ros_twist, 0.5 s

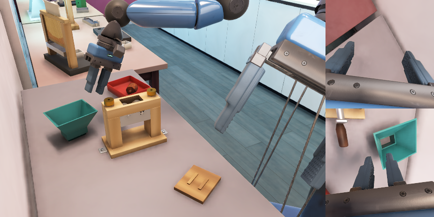R 653 -232 131, 41 21 -89, 81 37 46, 26. L 473 339 321, 56 18 -81, 75 -53 40, 94. Base. Camera 631 536 504, -20 -84 -51, -97 24 -1

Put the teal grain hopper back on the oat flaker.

right_twist: {linear: {x: 0.013, y: 0.001, z: -0.037}, angular: {x: -0.02, y: -0.03, z: 0.06}}
right_gripper: {position: 0.026}
left_twist: {linear: {x: 0.000, y: 0.000, z: 0.000}, angular: {x: 0.00, y: 0.00, z: 0.00}}
left_gripper: {position: 0.094}
cmd_vel: {linear: {x: 0.000, y: 0.000}, angular: {z: 0.000}}
